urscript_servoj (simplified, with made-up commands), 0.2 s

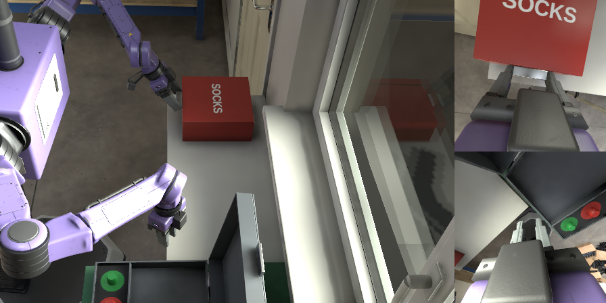R joints 111 62 64 114 -55 -96 103, 462 -264 152, 0 0 -100, -44 -90 0, 24. L joints 138 87 19 140 -118 -72 93, 423 306 91, 52 6 -85, 12 -99 0, 70. Torso joints 695. Base. Camera 568 -1078 1384, 2 67 -74, 100 5 7
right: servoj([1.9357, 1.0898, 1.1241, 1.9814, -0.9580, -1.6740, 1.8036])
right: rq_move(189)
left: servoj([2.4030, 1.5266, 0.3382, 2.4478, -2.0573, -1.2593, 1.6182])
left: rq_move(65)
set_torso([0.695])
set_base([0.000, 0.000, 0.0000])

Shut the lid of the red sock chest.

right: servoj([1.9339, 1.0843, 1.1242, 1.9761, -0.9568, -1.6734, 1.8031])
left: servoj([2.3964, 1.5181, 0.3342, 2.4293, -2.0598, -1.2315, 1.5968])
left: rq_move(82)
set_base([0.000, 0.000, 0.0002])
